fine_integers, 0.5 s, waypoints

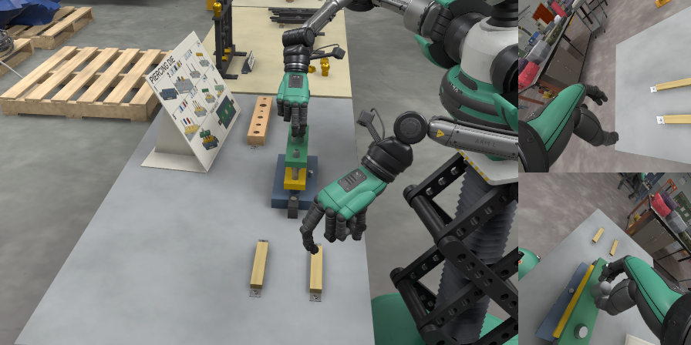R 451 -114 167, 0 -1 -100, 25 97 -1, 29, tips 15 22 124, 24 66 126, 6 66 126, -10 43 56, -22 42 51. L 499 396 214, 0 0 -100, -98 -20 0, 67, tips 15 -6 124, 24 -88 126, 7 -87 126, -10 -41 66, -21 -39 60. Base. Camera 733 1115 782, -13 -85 -51, -99 14 0
45143,-11350,16685,4005,31141,-182,2936,1452,2168,12420,2386,6597,12561,596,6611,12552,-994,4321,5564,-2173,4167,5112,49896,39567,21436,-24299,19882,5,6656,1523,-588,12437,2373,-8766,12566,673,-8722,12558,-1021,-4075,6610,-2117,-3904,5965,0,0,0

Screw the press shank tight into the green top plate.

45338,-11417,16748,-11430,29237,-110,4432,1530,1699,12423,2385,7548,12563,600,7668,12542,-981,4099,6261,-2093,3957,5746,49981,39551,21480,-24298,19884,12,6657,1534,-533,12428,2394,-8728,12555,675,-8796,12537,-1027,-4076,6568,-2130,-3924,5899,-6,-19,-1
